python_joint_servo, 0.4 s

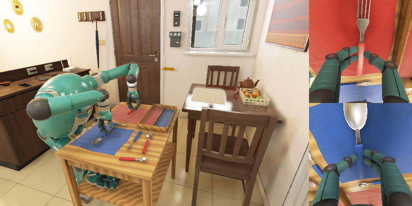R joints 125 77 -82 125 102 -84 -95, 433 -174 808, -1 0 -100, -98 17 1, 13, tips 0 -17 145, 12 13 146, -12 14 146. L joints 127 75 -83 121 -78 84 63, 455 167 814, 1 0 -100, 98 -18 1, 13, tips 0 17 145, 12 -13 146, -12 -13 146. Torso joints 293. Base. Camera 969 -906 1356, -28 88 -39, 95 30 -1
right.servo_j([2.190, 1.347, -1.436, 2.182, 1.780, -1.464, -1.660])
right.gripper.move(0.013)
right.move_thumb(0.000, -0.017, 0.145)
right.move_index(0.012, 0.013, 0.146)
right.move_middle(-0.012, 0.014, 0.146)
left.servo_j([2.218, 1.305, -1.453, 2.108, -1.369, 1.468, 1.102])
left.gripper.move(0.013)
left.move_thumb(0.000, 0.017, 0.145)
left.move_index(0.012, -0.013, 0.146)
left.move_middle(-0.012, -0.013, 0.146)
torso.move(0.293)
base.move(0.000, 0.000, 0.000)

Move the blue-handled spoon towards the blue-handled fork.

right.servo_j([2.143, 1.265, -1.446, 2.179, 1.714, -1.436, -1.745])
right.gripper.move(0.000)
right.move_thumb(0.000, -0.001, 0.138)
right.move_index(0.012, 0.001, 0.142)
right.move_middle(-0.012, 0.003, 0.142)
left.servo_j([2.185, 1.214, -1.477, 2.087, -1.428, 1.422, 1.319])
left.gripper.move(0.000)
left.move_thumb(0.000, 0.001, 0.139)
left.move_index(0.012, -0.001, 0.142)
left.move_middle(-0.012, -0.001, 0.142)
